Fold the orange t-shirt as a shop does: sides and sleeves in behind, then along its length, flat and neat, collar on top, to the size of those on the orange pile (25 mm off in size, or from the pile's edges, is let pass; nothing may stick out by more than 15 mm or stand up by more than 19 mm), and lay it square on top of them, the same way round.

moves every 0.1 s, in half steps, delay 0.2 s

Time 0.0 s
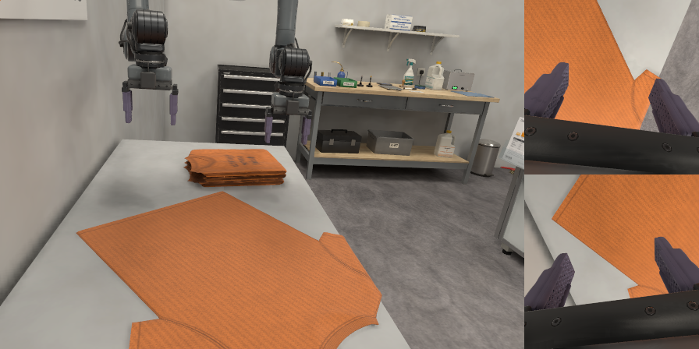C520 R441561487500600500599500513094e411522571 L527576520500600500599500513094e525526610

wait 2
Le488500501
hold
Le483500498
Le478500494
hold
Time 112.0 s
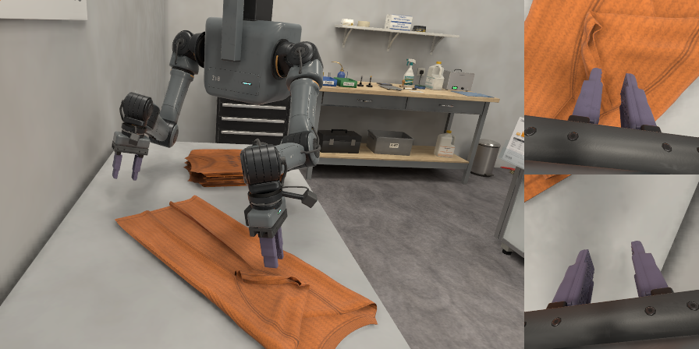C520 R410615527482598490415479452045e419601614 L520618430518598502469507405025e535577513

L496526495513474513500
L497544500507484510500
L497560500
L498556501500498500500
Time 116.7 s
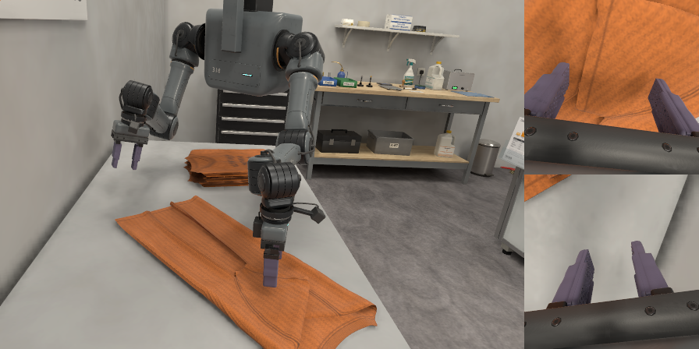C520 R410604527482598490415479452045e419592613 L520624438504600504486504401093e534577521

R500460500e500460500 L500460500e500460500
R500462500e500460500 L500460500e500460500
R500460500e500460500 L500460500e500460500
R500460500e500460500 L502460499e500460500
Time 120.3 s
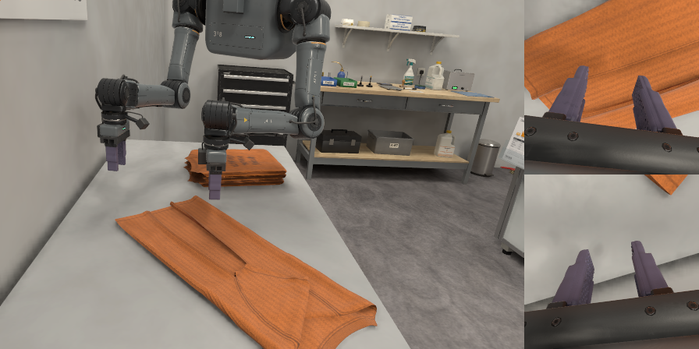C520 R406608524500600501501501400045e429564610 L477612503500600500517500401053e542568553

R495532494500472500500 L445526563501492502500
R498526497500480500500 L458520547501494502500
R499516498499488498500 L475514527500496500500
R502506499 L490506513
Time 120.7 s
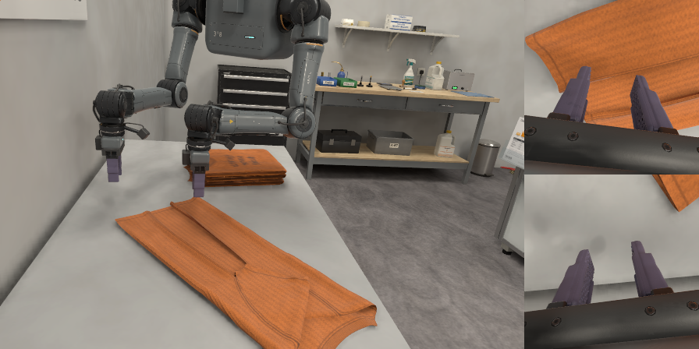C520 R404615523500600500522500402045e427563609 L465617516500600500523500403048e536569558

L498500501500500500497
L502500499500500500497
R500500500 L502500499500500500497
hold
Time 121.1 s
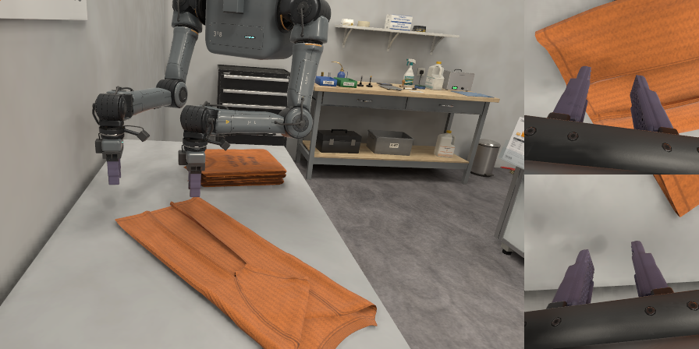C520 R404616523500600500524500403045e427563609 L464618518500600500524500403048e535569559

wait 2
B499498503
B498492513
B496484528
B495476541
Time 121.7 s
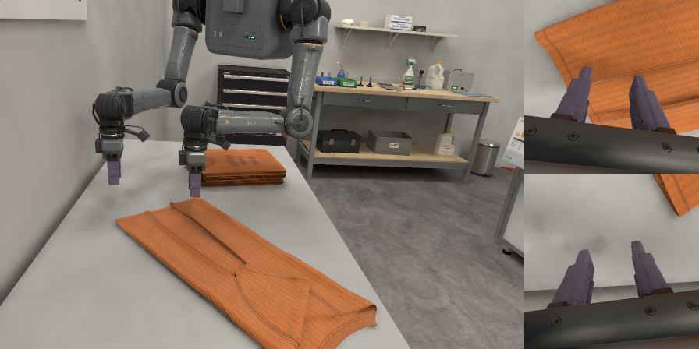C520 R405616523501600500525500403045e427563609 L464618518500600500525500403045e535569561

B493469552
B492463561
B492460568
B492458571
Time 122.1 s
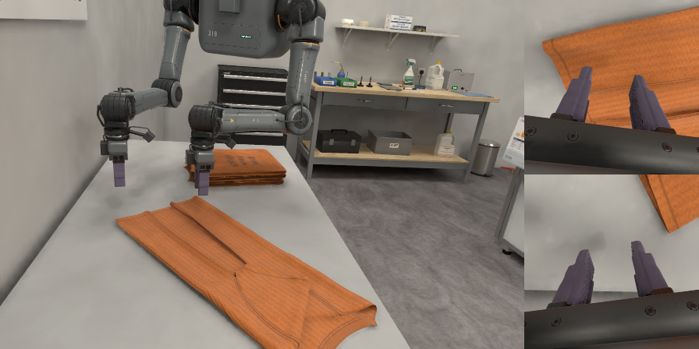C520 R411616520500600500538500407045e419563608 L470618523500600500538500407045e534569577

B492458570
B492460567
B492464561
B493469553
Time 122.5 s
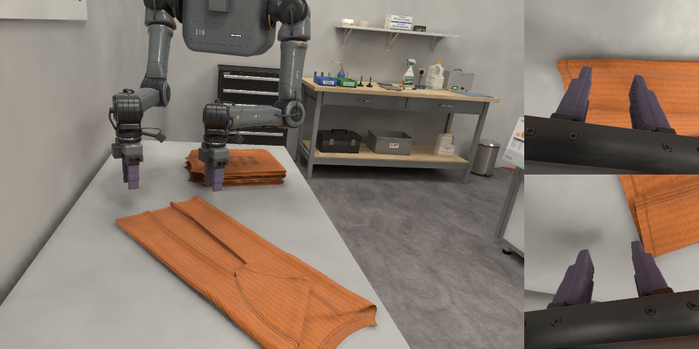C520 R420616517500600500557500418045e410563605 L478618533500600500557500418045e529569599

B495476541
B497484528
B498492514
hold
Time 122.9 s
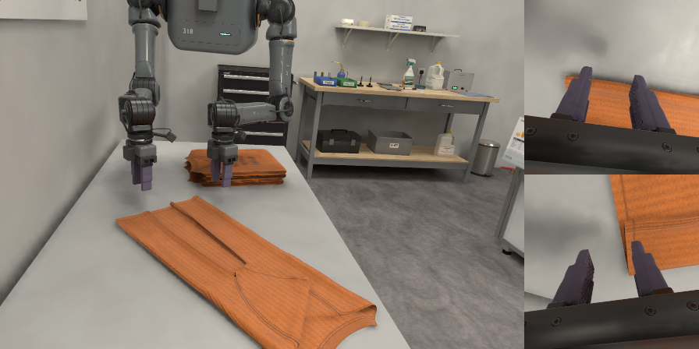C520 R427616516500600500569500427045e405563602 L481618541500600500568500427045e523569612

hold
hold
hold
hold
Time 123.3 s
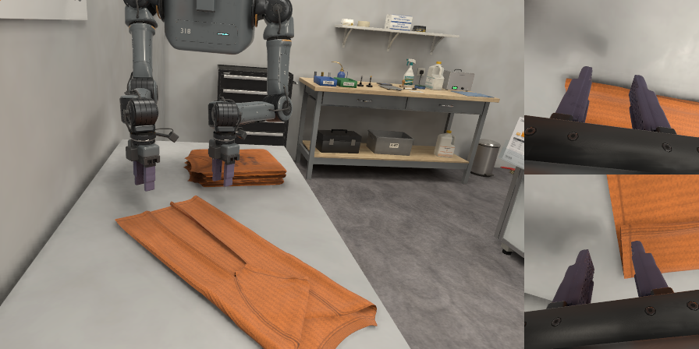C520 R428616516500600500570500428045e404563602 L482618541500600500569500428045e523569613

hold
hold
R495506491 L489504499
R491512482 L473510498
R482516471499500498500 L455514494499500498500
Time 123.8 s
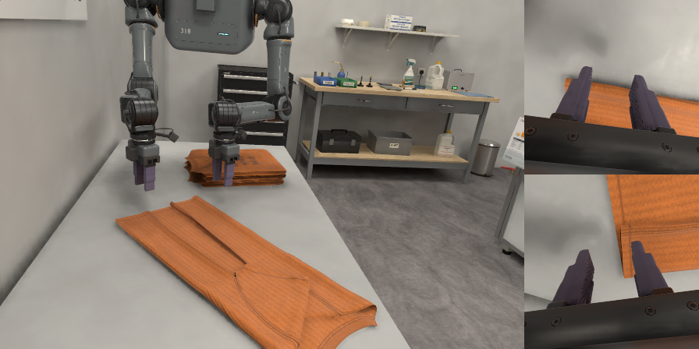C520 R428616516501600500570500428045e404563601 L482618541500600500569500428045e522569613

R479522463496500498500 L447516493498500497500
R477526460496500498500 L444518493
R478526461 L445522494497500500500
R479528463498500497500 L445524494496500498500
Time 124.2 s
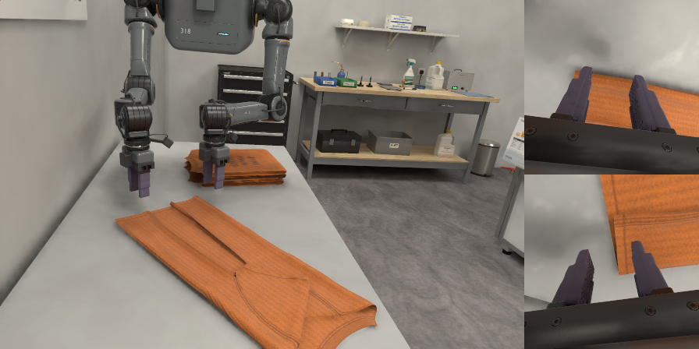C520 R424620509501600499570498428045e401560595 L472622540502600499570498428045e514569611

R483534465495500496500 L451528495
R487546477 L466540496496500498500
R494552489 L484550499
R499544498499500498500 L497544502499500498500
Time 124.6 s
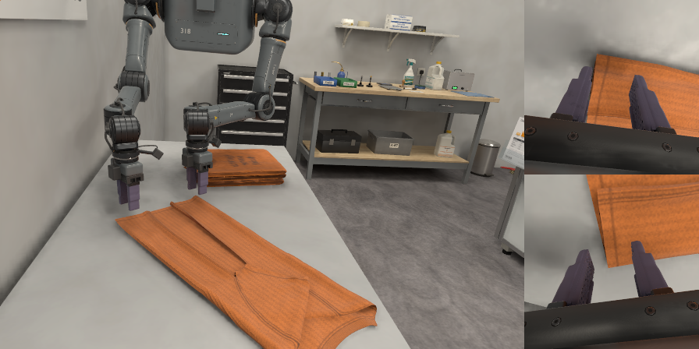C520 R420628501503600497570495428045e399555588 L461628538503600497570496428045e502568611

R502530499 L501532502
R500516500 L500516497
L500506500
hold
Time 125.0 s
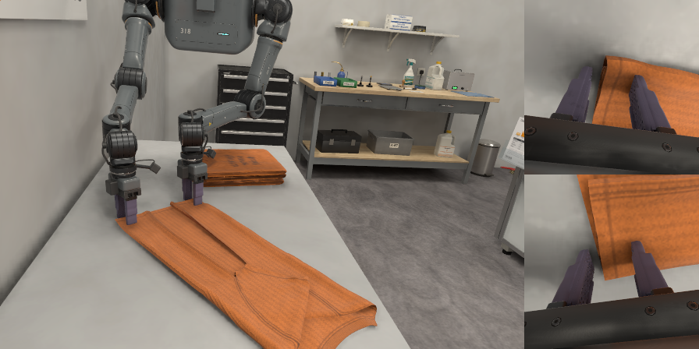C520 R420636500504600496570495428045e399553585 L459636538504600496569494428045e497567614

R500502500
hold
hold
R500502503
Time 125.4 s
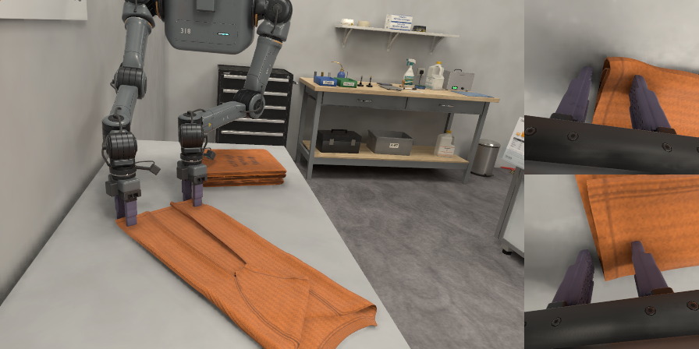C520 R420636500504600496570494428045e399553585 L459636538504600496569494428045e497568614

R500502503500502500493 L501502502500500500494
R503502500 L503502500
R503502498500500500488 L506504498500500500489
R505502496499500498500 L506504495499500498500
R504504499499500498492 L508502497499500498484
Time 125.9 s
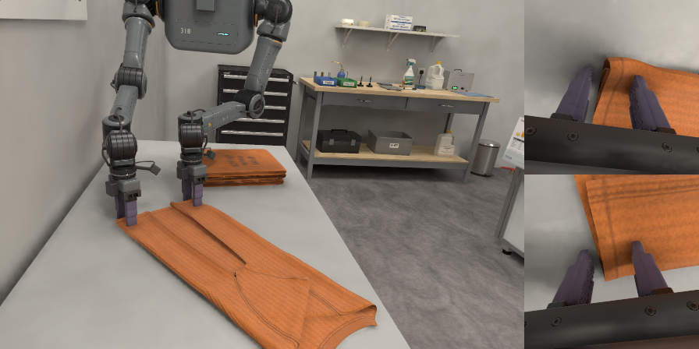C520 R420636499505600495569493428037e399553585 L460636538504600495569493428045e497568614

R503504500499500498500 L504504499499500498500
R503504500499500498496 L503504500499500498496
R504504499499500498500 L506502501499500498500
R503504500499500498497 L506504501499500498497
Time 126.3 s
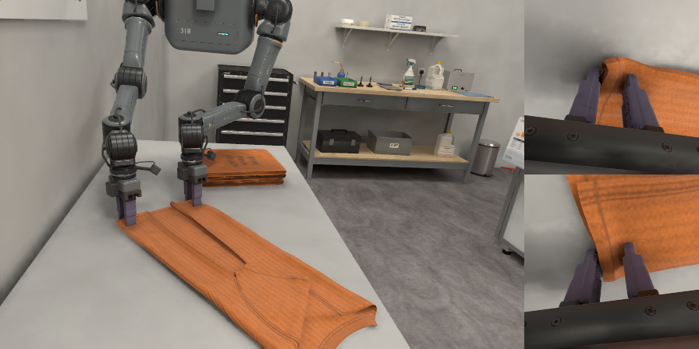C520 R421636498506600494569491428025e399553585 L460636537506600493569491428025e498568613

R503504500499500498500 L506504501
R501504502499500498497 L504504499500500497496
R503504500 L506504498
R503504500499500498497 L506504501499500498497
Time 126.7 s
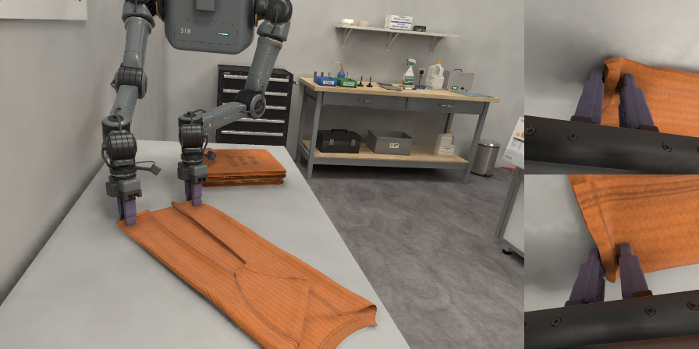C520 R422636498508599492569489428019e399553585 L461636536507599492569489428018e498568613

L506504501
R501504502499500498500 L506504501499500498500
hold
R502504503
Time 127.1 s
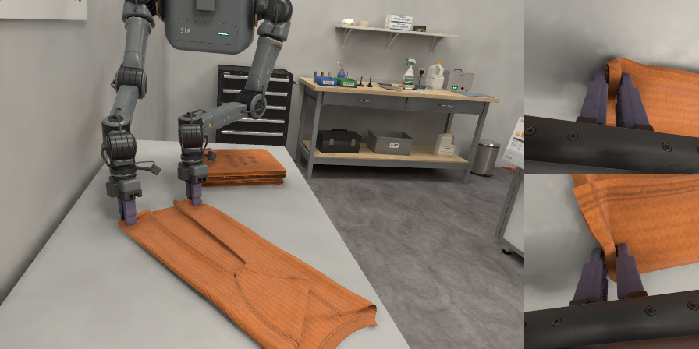C520 R422636497509599491569487429016e399553586 L461636536508599491569488428015e499568613

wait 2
R504502499500500500492 L507504500499500498492
R506502498499500498492 L508502497498500497492
R504502499499500498492 L508502497499500498492
R501502502500500500495
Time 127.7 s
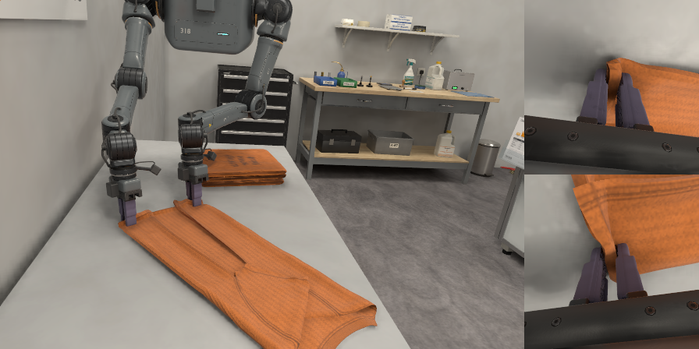C520 R422636497509599490569487429015e400553585 L462636535509599490569487428015e499568612

hold
hold
hold
hold
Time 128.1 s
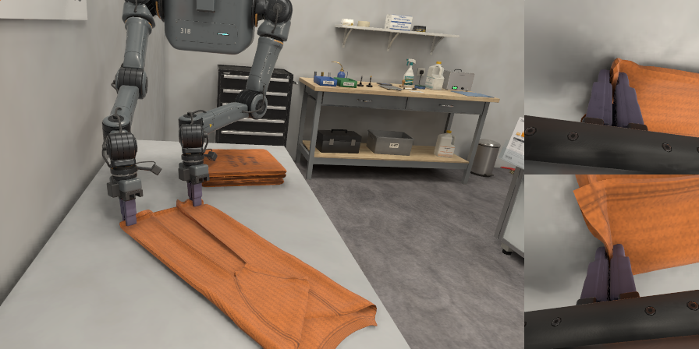C520 R423636497510599490569486429006e400553585 L462636535509599489569486429008e499568612

R501494502501500502500 L502494503503500500500
R503482500504500505500 L504484502504500502500
R502470499504500505500 L504470499505498504500
R502460496504500502500 L502460496
R504458495496500495500 L501456494495500496500
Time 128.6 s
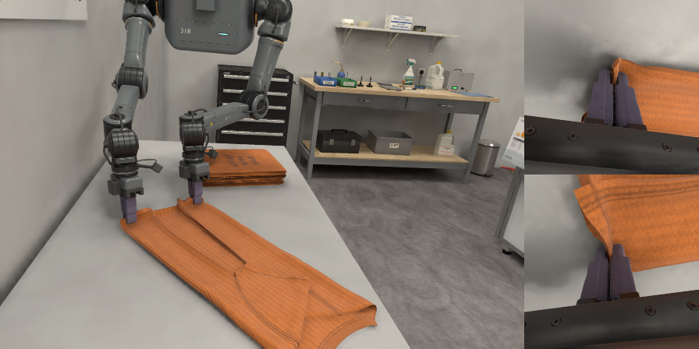C520 R423632497508599492569489429006e400553586 L463633535508599492569489429006e501568611

R506456495487500487500 L504456495487500487500
R504460499483500485500 L506458498485500484500
R505460496483500485500 L506460495485500484500
R504464495487500487500 L504466495489500489500
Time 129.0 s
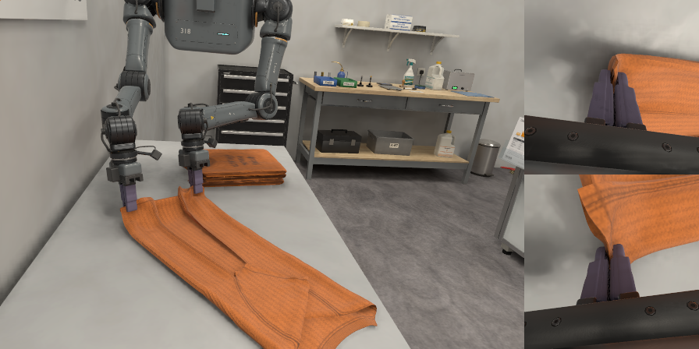C520 R424623496515598484568478430006e401558592 L464623534515598484568478430006e511566602

R500476497491500492500 L503476498492500493500
R500488500 L501488502
hold
hold
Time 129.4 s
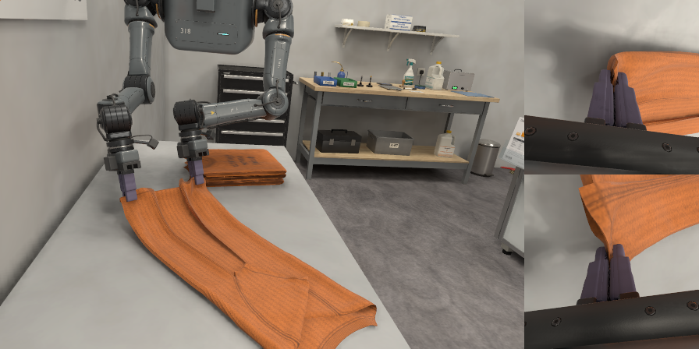C520 R425617495521595477566469432006e403560596 L464617533521595477566469432006e518562594

hold
hold
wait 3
R500494500e495492496 L500494500
R500486500e495484496 L500486500e503486500
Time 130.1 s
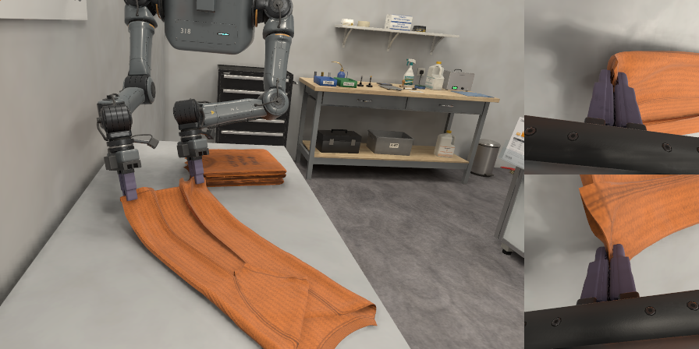C520 R425617495521595478566469432006e403560596 L464617533521595478566469432006e518563594

R499476498e498474497 L499474498e503476500
R500466500e500466500 L500466500e502466499
R500456500e503460500 L500458500e504458495
R498450501e503460500 L500450500e508456491
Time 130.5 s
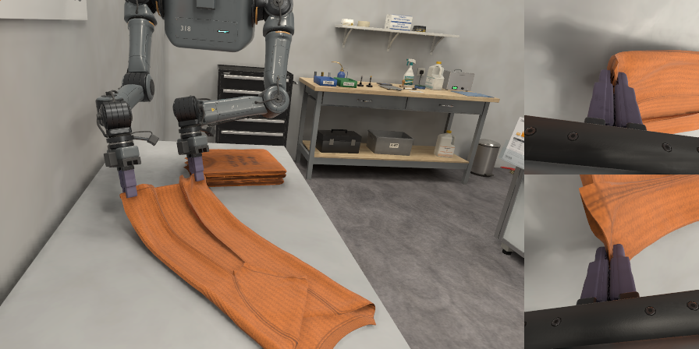C520 R425613495521595478566469432006e402555595 L464613533521595478566469432006e518557594

R500454500e503460500 L500454500e505456494
R502460499e502460499 L500460500e500460500
R500464500e500460500 L500462500e500460500
R498460501e500460500 L500460500e502460499
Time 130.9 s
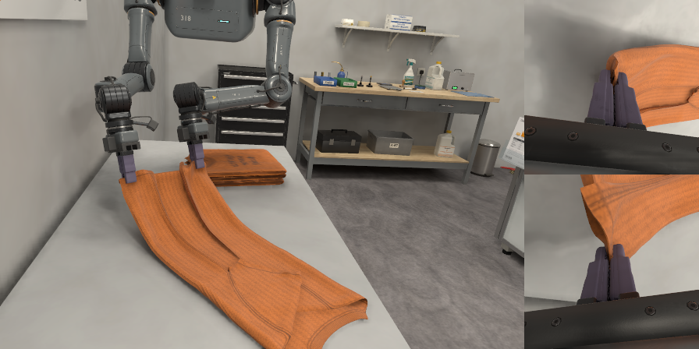C520 R425602495521595478566469432006e403546595 L464603533521595478566469432006e519548593

R500462500e500460500 L500462500e500460500
R500462500e500460500 L500462500e500460500
R500462500e499460498 L500462500e501460502
R500460500e500460500 L500460500e502460499
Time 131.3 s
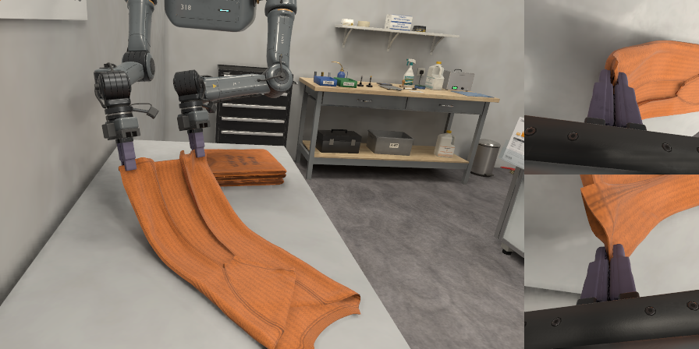C520 R425594495521595478566469432006e402537595 L464594533521595478566469432006e519539593

R500462500e500460500 L500462500e500460500
R500460500e500460500 L500460500e500460500
R500460500e500460500 L498460501e502460499
R499458498e502460499 L500458500e502460499
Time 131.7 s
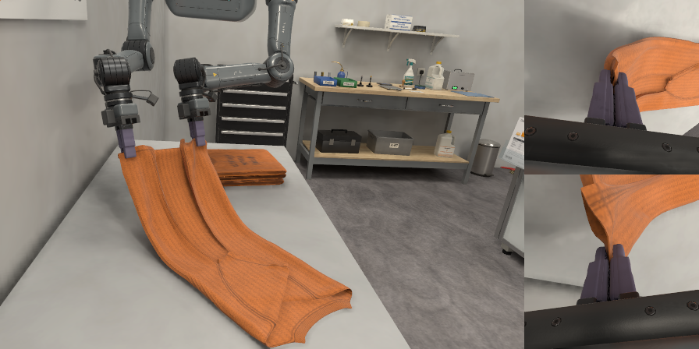C520 R425585495521595478566469432006e402528595 L464585533521595478566469432006e519530593

R500460500e500460500 L500460500e500460500
R500460500e500460500 L500460500e500460500
R500462500e500460500 L500462500e500460500
R500460500e500460500 L500460500e500460500
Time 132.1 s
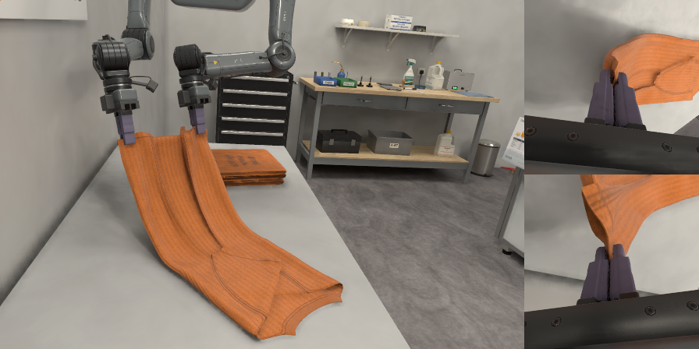C520 R425576495521595477566469432006e402519595 L464576533521595478566469432006e519521593

R500460500e500460500 L500460500e500460500
R500464500e500460500 L500464500e500462503
R500470500e497460500 L500470500e496464508
R500480500e496468498 L500480500e495472509
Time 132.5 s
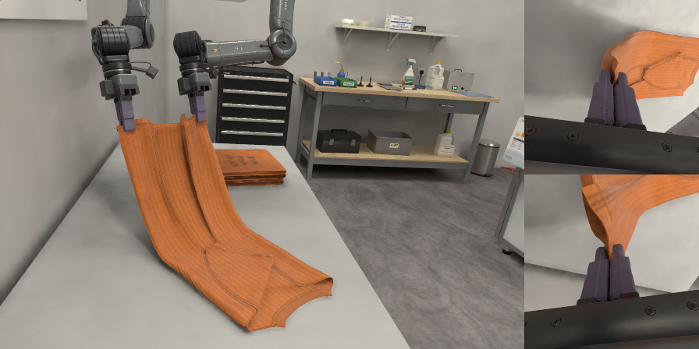C520 R425567495521595477566469432006e402510595 L464567533521595478566469432006e519512593

R500490500e499484498 L500490500e496486505
R498498501 Le502496499
hold
hold
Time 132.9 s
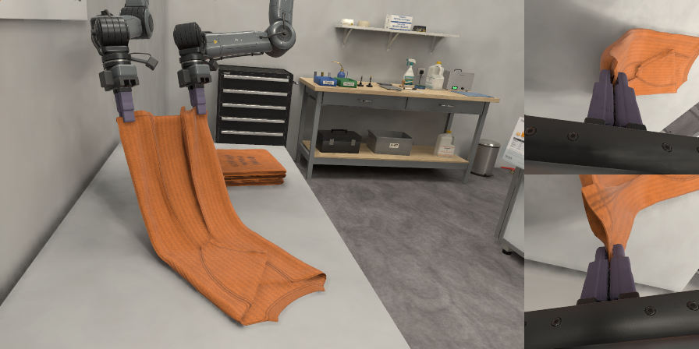C520 R425564495521595478566469432006e402506595 L464563533521595478566469432006e518509594

hold
L500500500
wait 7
B493499497
B481496492
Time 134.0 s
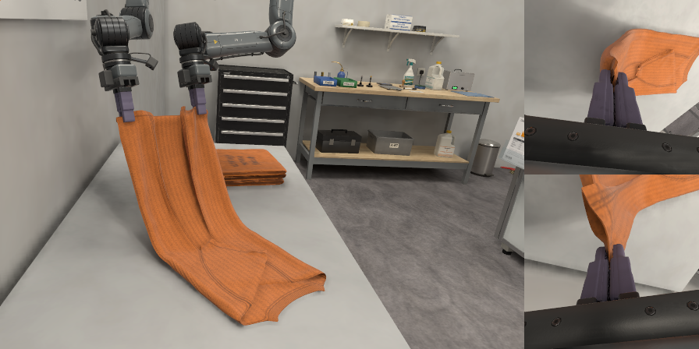C520 R425563495521595478566469432006e402506595 L464563533521595478566469432006e518509594

B469492487
B458490482
B449489478
B443487476
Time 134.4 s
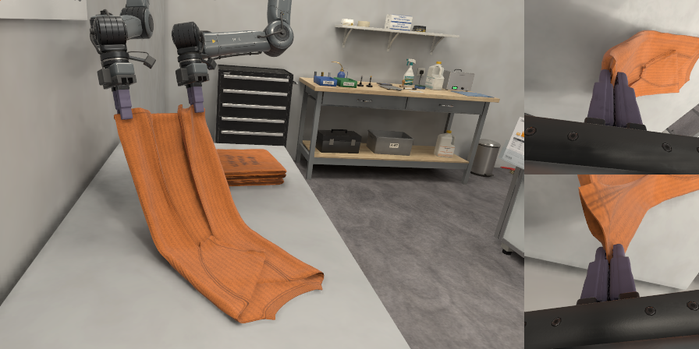C520 R418563506521595477564469430006e398506610 L459563543520595477564469430006e513509604

B441487475
B442487476
B446488477
B453489480
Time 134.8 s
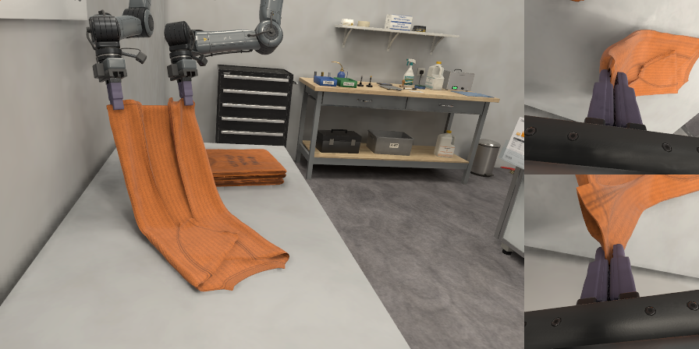C520 R403563535519595476559469425006e391506641 L447563569519595476559469425006e506509626

B463491484
B474494489
B486497494
hold
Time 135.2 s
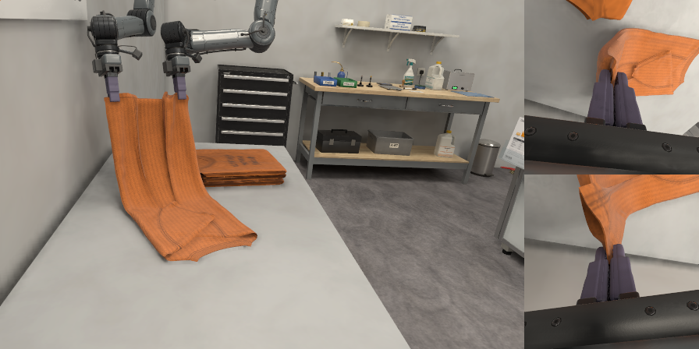C520 R394564558517595474554469422006e388506662 L439564590517595475554469422006e502509641

hold
hold
hold
hold
